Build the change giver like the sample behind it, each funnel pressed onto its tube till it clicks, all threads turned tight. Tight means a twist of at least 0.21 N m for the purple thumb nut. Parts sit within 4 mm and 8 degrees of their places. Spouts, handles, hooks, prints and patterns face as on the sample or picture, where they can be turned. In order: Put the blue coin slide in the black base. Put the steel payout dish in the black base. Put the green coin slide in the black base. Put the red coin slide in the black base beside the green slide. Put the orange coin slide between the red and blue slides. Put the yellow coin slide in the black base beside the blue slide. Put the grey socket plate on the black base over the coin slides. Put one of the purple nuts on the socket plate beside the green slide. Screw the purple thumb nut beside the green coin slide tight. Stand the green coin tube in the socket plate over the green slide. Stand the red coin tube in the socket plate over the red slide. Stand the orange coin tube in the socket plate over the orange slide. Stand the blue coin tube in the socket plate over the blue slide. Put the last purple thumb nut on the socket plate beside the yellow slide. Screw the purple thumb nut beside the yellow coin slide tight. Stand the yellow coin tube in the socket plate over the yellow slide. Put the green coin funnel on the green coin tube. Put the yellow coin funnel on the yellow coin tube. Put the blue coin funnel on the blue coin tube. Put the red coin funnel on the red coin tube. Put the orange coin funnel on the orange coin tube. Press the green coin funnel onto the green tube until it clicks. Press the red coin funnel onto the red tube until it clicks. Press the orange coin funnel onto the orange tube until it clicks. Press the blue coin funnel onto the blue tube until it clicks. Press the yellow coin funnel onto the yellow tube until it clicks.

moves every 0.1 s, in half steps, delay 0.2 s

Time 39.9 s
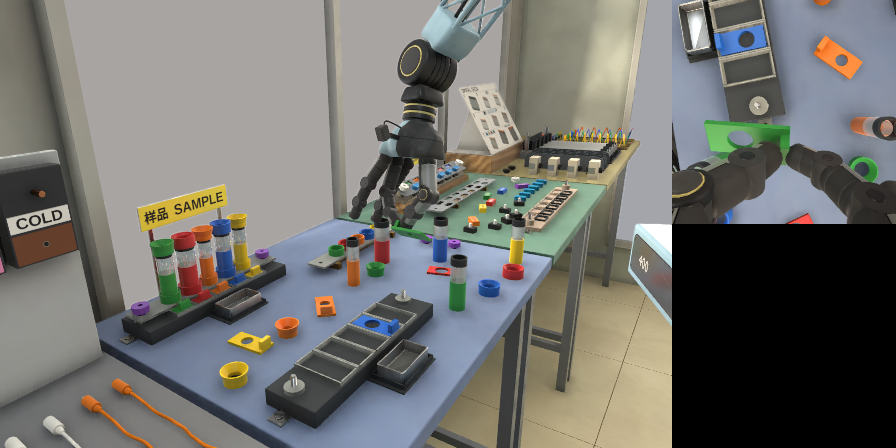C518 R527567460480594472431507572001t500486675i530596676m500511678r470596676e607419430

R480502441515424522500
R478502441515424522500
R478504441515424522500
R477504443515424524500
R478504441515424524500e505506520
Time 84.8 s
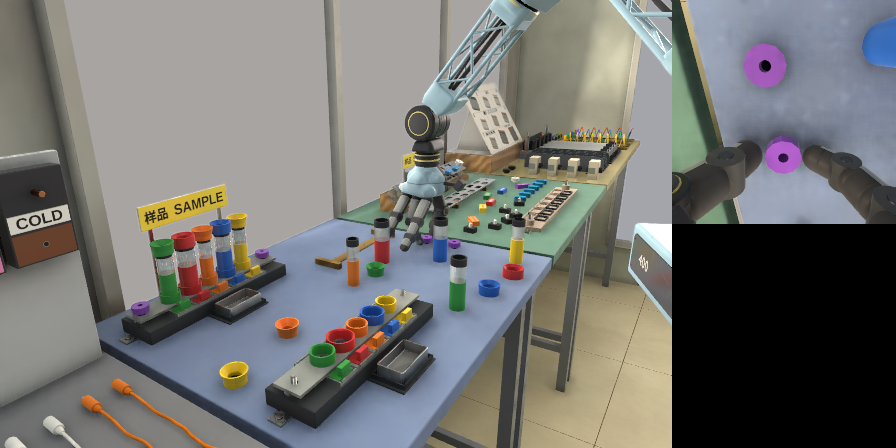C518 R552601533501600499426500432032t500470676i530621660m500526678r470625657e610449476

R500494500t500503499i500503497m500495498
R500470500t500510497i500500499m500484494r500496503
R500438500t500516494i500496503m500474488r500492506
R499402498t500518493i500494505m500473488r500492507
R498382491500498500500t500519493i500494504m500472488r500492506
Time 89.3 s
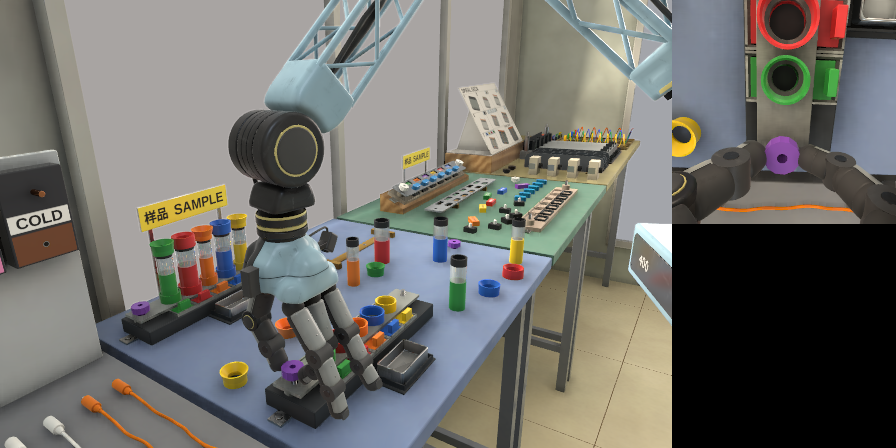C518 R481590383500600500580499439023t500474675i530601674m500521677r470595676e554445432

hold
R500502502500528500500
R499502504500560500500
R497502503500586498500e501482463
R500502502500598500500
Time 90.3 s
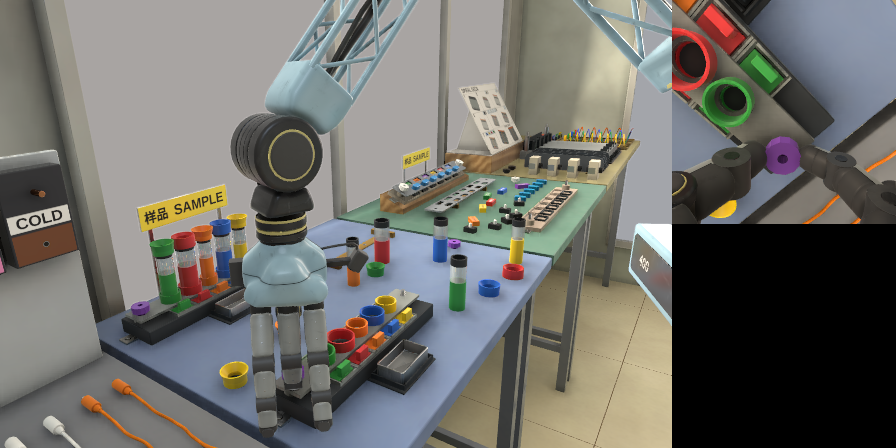C518 R481591383500600499502499400023t500475675i530601674m500521677r470595676e554439419

R501502502500606500500
R501502502500606498500
R501502502500608498500e499490452
R501504502502610499500
R501502502502612500500
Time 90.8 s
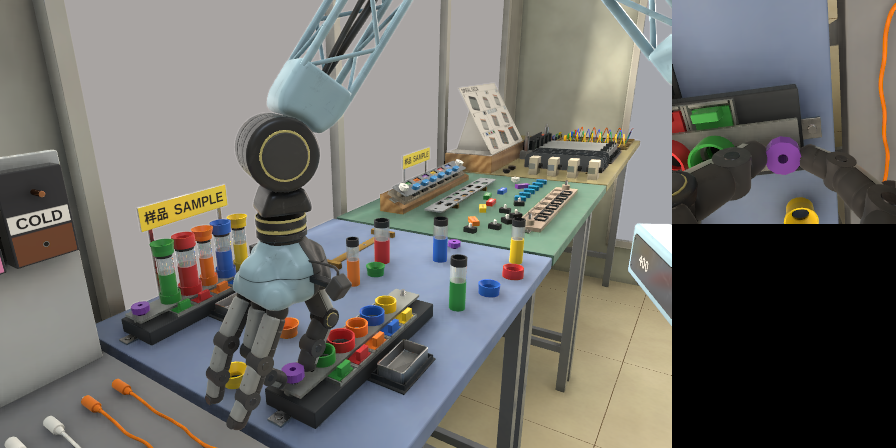C518 R481591384500600499421500439023t500475675i530601674m500521677r470595676e555434406

R502502500500612500500
R502504500500612500500
R502504500500610498500
R502502500500610498500
R502504500500610500500
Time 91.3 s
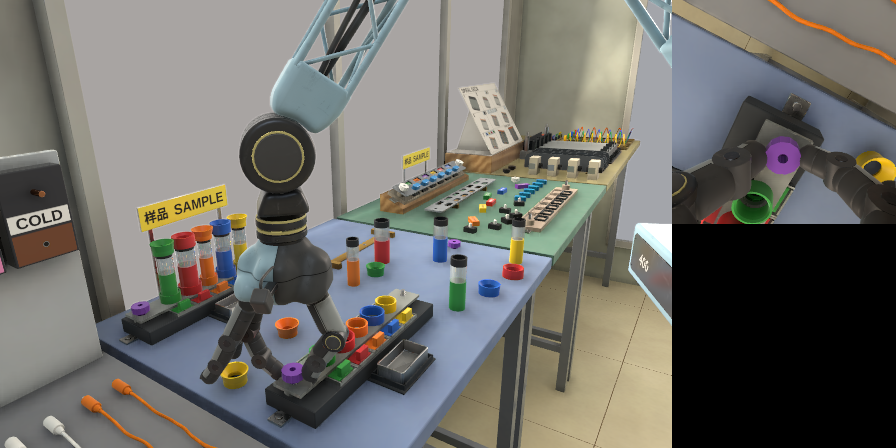C518 R481591384500600500405500531023t500475675i530601674m500521677r470595676e555432393

R502504500500608500500
R502504500500596498500e497502462
R500504500500578498500
R500504500500546500500
R500504500500518500500
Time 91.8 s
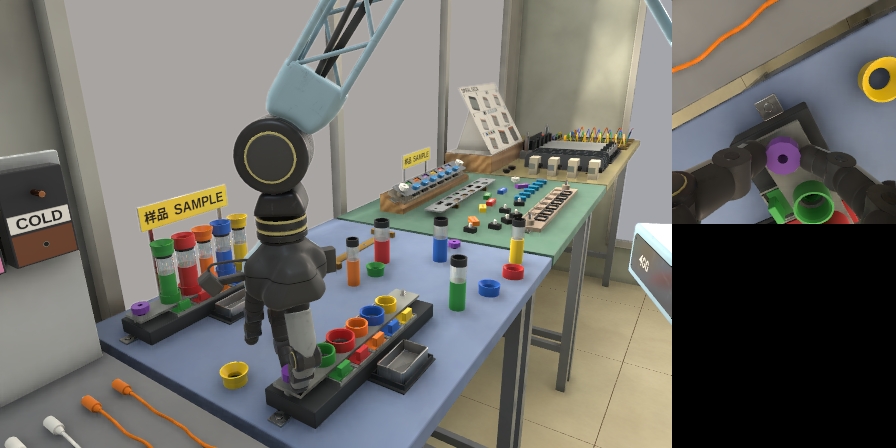C518 R481591384500600500469500595023t500475675i530601674m500521677r470595676e555432381

hold
hold
R500500500500502500500t500513496i500505497m500479492
R500498500500504500500t500504499i500502499m500492498
R500498498500504500500t500499500i500501500m500500501
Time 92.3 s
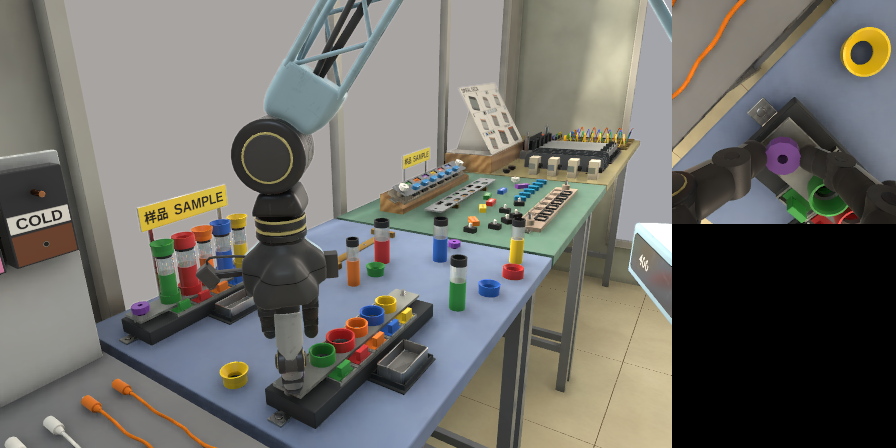C518 R481591384500600500489500599023t500475675i530601674m500521677r470595676e555432379

R500498498i500499500m500501500
hold
R500500500500494500500t500499500i500498501m500500499
R500500500500468500500t500497500i500505497m500503499r500505497
R500498500500436500500t500496500m500504500
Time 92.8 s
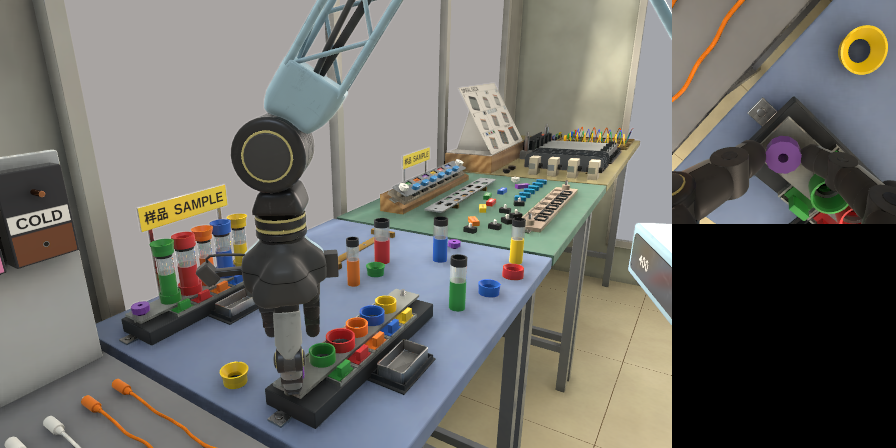C518 R481591384500600501491500600027t500473675i530601674m500523678r470595676e555432378

R500496500500410500500m500504500
R501494502500398500500t500499500i500508495r500509495
R501494502500392500500i500513491r500514492
R500494500500390500500i500513490r500516490
R500496500500390500500i500510492r500514490
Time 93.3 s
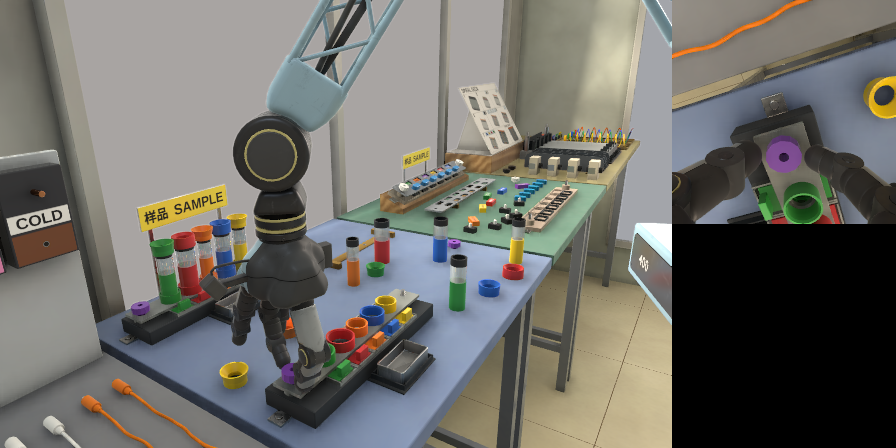C518 R481590384500600501438500579035t500469675i530606671m500528678r470601673e556431385

R500500500500390500500i500509493r500512491
R500500500500392500500r500509493
R500500500500394500500i500505496e496510557
R500500500500396498500r500503498
R501500502499396498500t500499500
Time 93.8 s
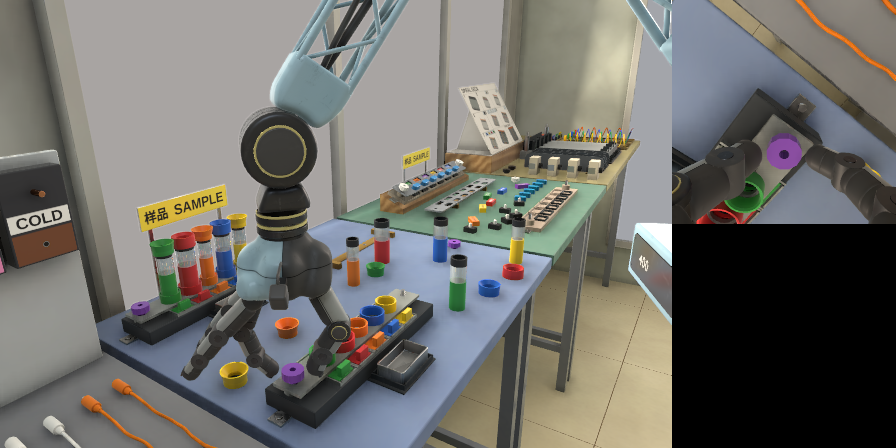C518 R481589384500600501400500493035t500470675i530622659m500528678r470622659e556432397

R500500500498396500500
R500500500500394500500
R500500502500394500500
R500500500500396500500
R500502500500396500500
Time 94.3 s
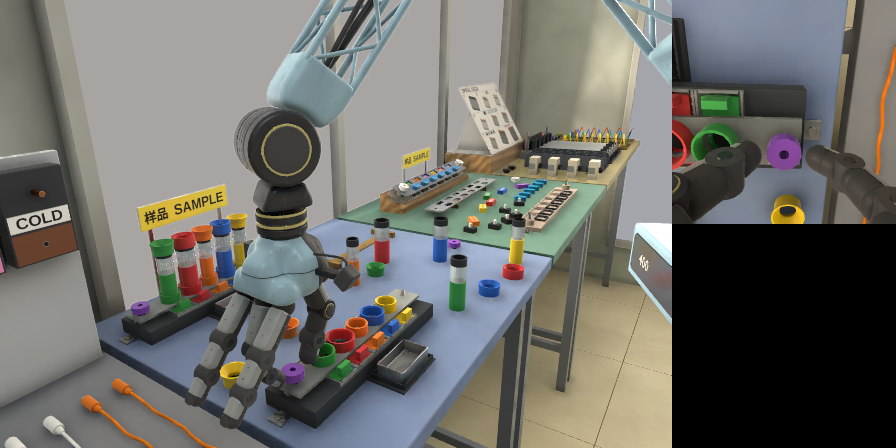C518 R481589384500600500446500416036t500469675i530625657m500528678r470625657e556435410

R500504500500396500500
R498504500500396500500
R500506502500398500500
R500504500500408500500
R500504500500422500500e493528546
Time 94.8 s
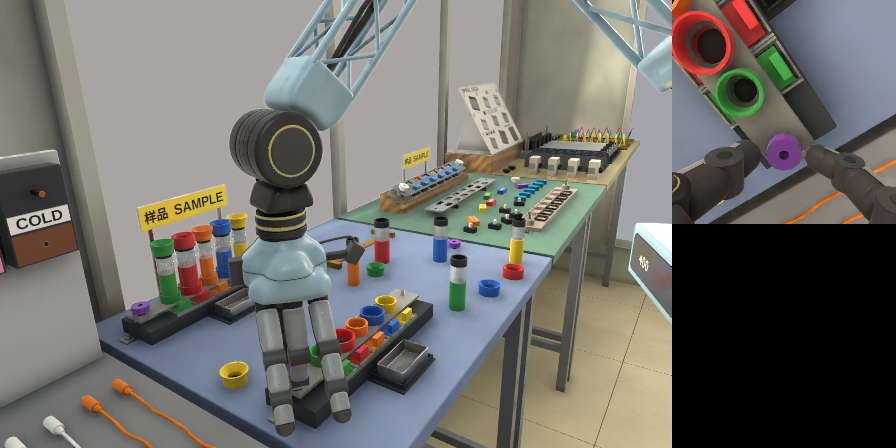C518 R481590384500600500536500407036t500469675i530625657m500528678r470625657e555440423

R500502500500452500500
hold
R500500498500498500500
hold
Rt500501500m500499500
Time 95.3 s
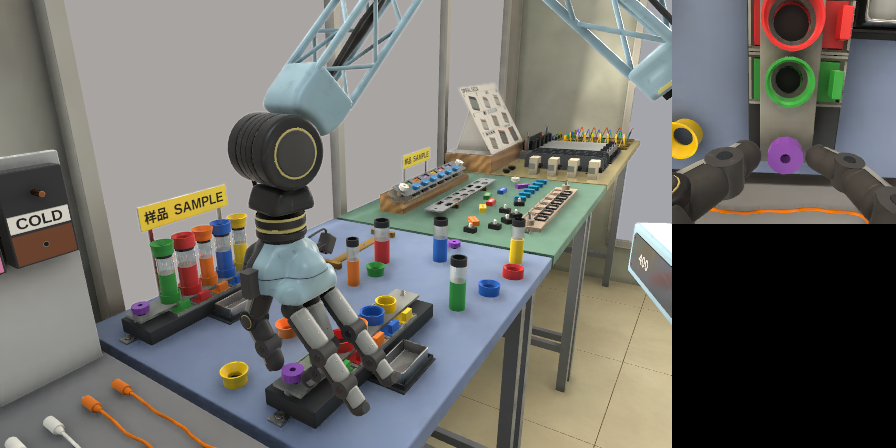C518 R481591384500600500580500440036t500469675i530625657m500528678r470625657e554445432

R502502500500504500500t500504500m500495500
R502502499500508498500t500508500
Rt500510500m500495500
R500500500500506500500t500504500m500495500
R500500500500522500500t500501500m500499500
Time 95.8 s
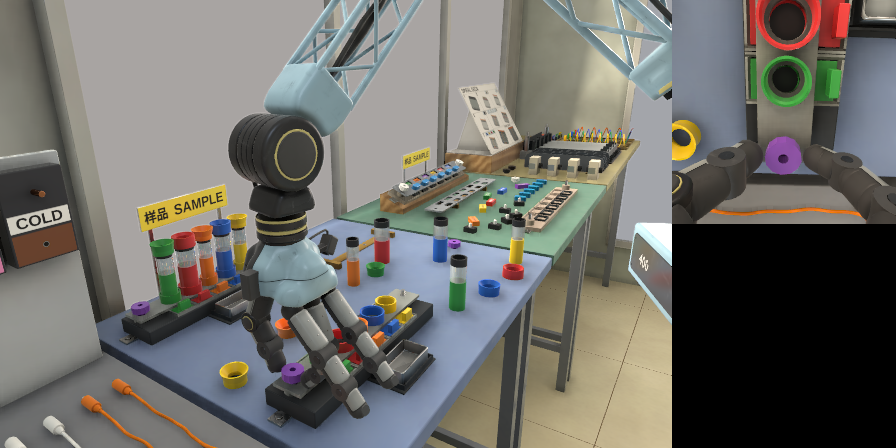C518 R481591384501600500578500438030t500472675i530625657m500525678r470625657e553445432

R500500498500548500500t500505498i500498501m500490497r500498501
R500502500500576500500t500511496i500495505m500482493r500495505
R502500500500594500500t500516494i500492507m500476490r500493506
R502500500500604500500i500492506r500492506
R500500500500606500500i500492506m500477491r500492506
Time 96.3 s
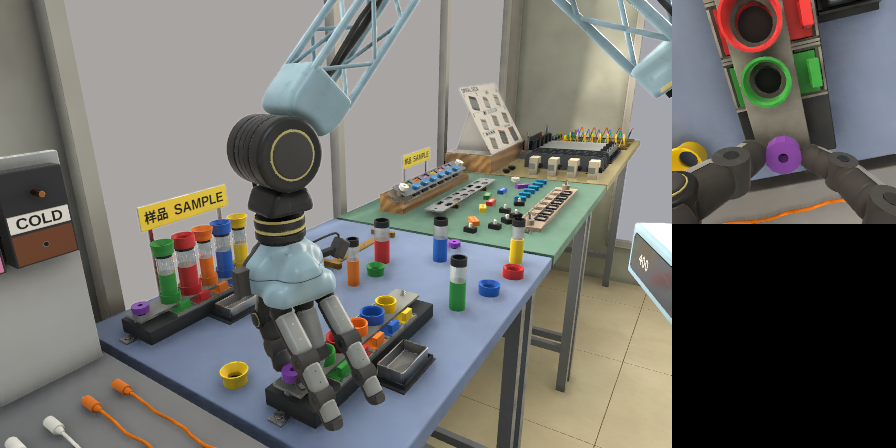C518 R481591384501600500555500416025t500474676i530622659m500523678r470622659e554442427

R500500500500604500500i500492506r500492506
R500500500500604500500i500492505r500492505
R502500500500606500500i500492505r500492505
R502500500500608500500i500492505r500492505e503486453
R502500500500608500500i500492505r500492505
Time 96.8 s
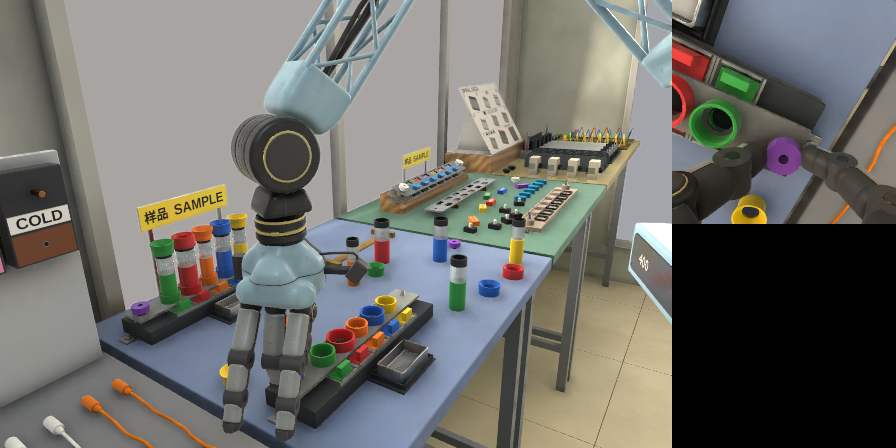C518 R481591384501600500466500406024t500475675i530611668m500522677r470611668e554437413

R500500500500608500500i500492504r500492505
R502500499500608500500i500495502r500494503
R502500499500610498500
R502500500500610498500i500496501
R500500500500610500500i500496502r500498501
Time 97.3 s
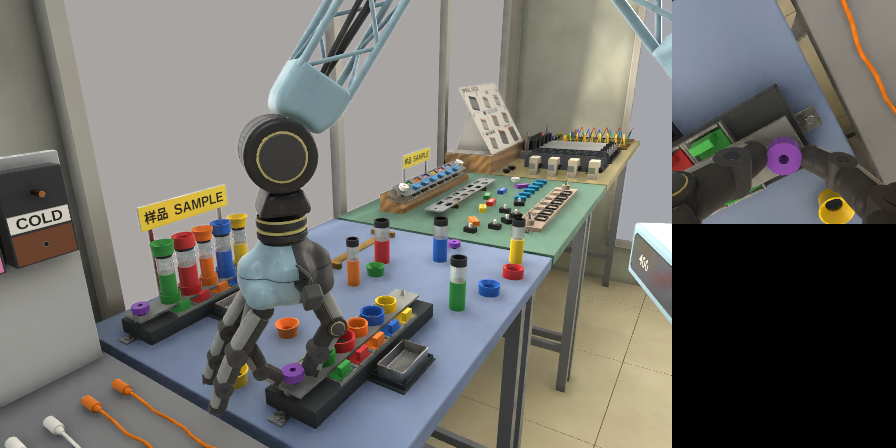C518 R481591384500600499404500473024t500475675i530599675m500522677r470599675e555433401

R502500500502610500500
R502500499500610500500
R500500498500610498500
R502500500500606498500
R502502500500594498500
